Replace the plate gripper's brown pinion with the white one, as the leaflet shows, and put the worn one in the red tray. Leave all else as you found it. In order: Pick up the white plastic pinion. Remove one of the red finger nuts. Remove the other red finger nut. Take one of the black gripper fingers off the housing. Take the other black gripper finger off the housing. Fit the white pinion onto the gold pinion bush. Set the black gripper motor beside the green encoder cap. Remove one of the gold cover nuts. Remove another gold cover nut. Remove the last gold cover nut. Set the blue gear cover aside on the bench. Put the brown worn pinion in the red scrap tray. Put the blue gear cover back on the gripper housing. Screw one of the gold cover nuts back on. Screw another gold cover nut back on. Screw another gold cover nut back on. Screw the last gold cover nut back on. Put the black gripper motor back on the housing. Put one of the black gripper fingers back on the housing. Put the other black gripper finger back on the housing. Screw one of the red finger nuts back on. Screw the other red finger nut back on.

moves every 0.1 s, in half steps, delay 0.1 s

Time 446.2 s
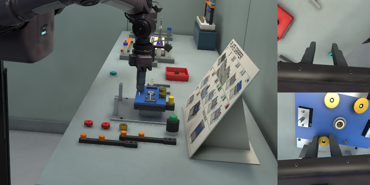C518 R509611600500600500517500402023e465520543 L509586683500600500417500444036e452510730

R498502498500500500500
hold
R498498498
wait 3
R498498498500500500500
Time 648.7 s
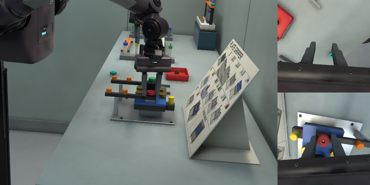C518 R517607574500600500402500480033e457510535 L509586683500600500417500444036e452510730

R498498498500500500500
hold
hold
R498498500500500500467
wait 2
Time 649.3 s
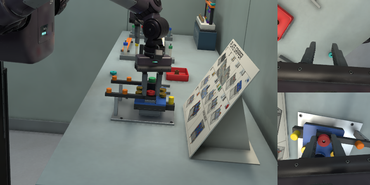C518 R517606574500600499402500480033e457510536 L509586683500600500417500444036e452511730

R496500498
hold
hold
R498500498502526498500
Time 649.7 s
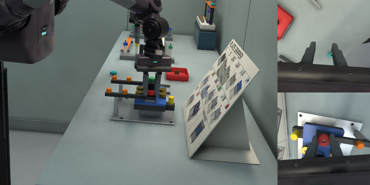C518 R517606574500600499402500480026e457510535 L509586683500600500417500444036e452510730

R498500498502570498500
R496500498500598500500
R496500498500608500500
R498500498500610500500
